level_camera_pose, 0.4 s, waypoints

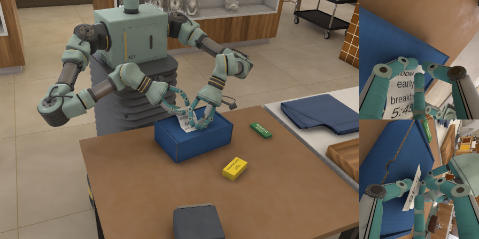R 42 679 1085, 86 50 -10, 34 -71 -62, 25, tips 0 -20 146, 18 11 146, -18 11 147. L 94 706 1019, -39 80 -46, 18 -42 -89, 13, tips 0 14 146, 16 -2 146, -12 -7 146. Base. Camera 815, 2 56 83, 100 -4 0
R511670521586550490534429438025t500500500i500500500m500500500 L523676505461580454518458411013t500500500i500500500m500500500 B500500500

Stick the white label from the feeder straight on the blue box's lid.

R511670521586550490534430438026 L523678505460580455519459411016t500499500i499489504
